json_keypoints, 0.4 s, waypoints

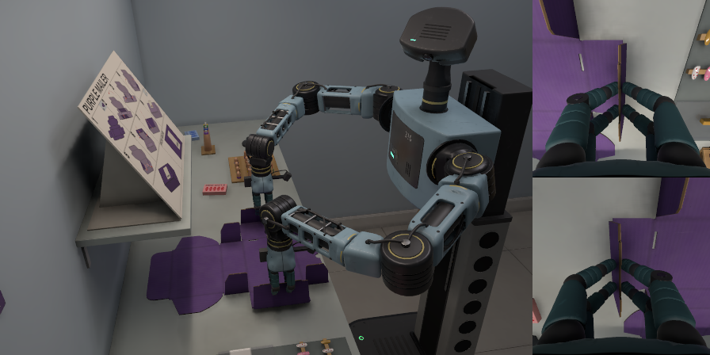R 479 -173 830, 0 0 -100, -1 100 0, 3, tips 19 -14 131, 19 6 131, -19 6 131, -19 -14 131. L 480 180 829, 0 0 -100, 0 100 0, 0, tips 18 7 129, 19 -7 130, -19 -7 129, -19 7 130. Base. Camera 603 1024 1620, -10 -87 -49, -99 13 -4
{"right": {"points": [479.6, -172.4, 950.3, 479.6, -184.6, 830.3, 479.4, -161.3, 830.2], "thumb": [18.6, -13.7, 131.3], "index": [18.6, 5.8, 131.3], "middle": [-18.6, 5.9, 131.3], "ring": [-18.6, -14.3, 131.4]}, "left": {"points": [480.4, 180.0, 949.3, 479.8, 190.0, 829.3, 479.8, 170.0, 829.3], "thumb": [18.5, 7.0, 129.1], "index": [18.6, -6.8, 129.5], "middle": [-18.6, -6.7, 129.5], "ring": [-18.6, 7.1, 130.4]}, "base": [0.0, 0.0, 0.000]}

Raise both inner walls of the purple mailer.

{"right": {"points": [479.5, -147.2, 978.4, 479.5, -157.4, 858.5, 479.3, -137.4, 858.4], "thumb": [18.6, 9.0, 120.1], "index": [18.6, -21.1, 111.8], "middle": [-18.6, -21.2, 111.7], "ring": [-18.6, 17.5, 113.1]}, "left": {"points": [480.4, 155.1, 978.2, 479.9, 164.9, 858.2, 479.8, 144.3, 858.3], "thumb": [18.5, -9.3, 120.2], "index": [18.6, 19.0, 113.2], "middle": [-18.6, 19.0, 113.2], "ring": [-18.6, -21.1, 112.1]}, "base": [0.0, 0.1, 0.000]}
